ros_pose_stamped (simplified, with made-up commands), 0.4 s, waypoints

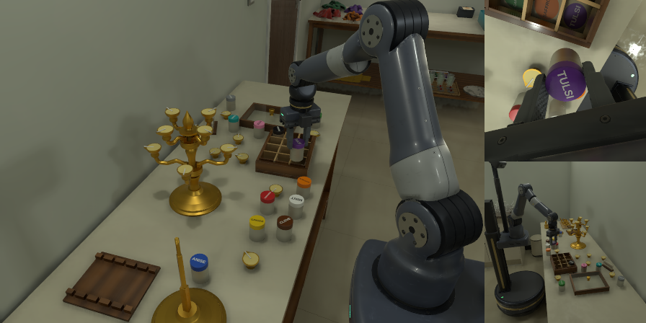R 377 -383 149, -1 1 -100, -82 -57 0, 41. Base. Camera 263 566 729, 24 -79 -57, -96 -29 0
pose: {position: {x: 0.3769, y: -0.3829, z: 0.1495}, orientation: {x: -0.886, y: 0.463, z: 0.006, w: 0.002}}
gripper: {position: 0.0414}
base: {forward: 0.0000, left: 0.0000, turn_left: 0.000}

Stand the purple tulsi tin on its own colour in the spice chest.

pose: {position: {x: 0.3774, y: -0.4362, z: 0.1452}, orientation: {x: -0.886, y: 0.463, z: 0.004, w: -0.001}}
gripper: {position: 0.0325}
base: {forward: -0.0001, left: -0.0001, turn_left: 0.000}
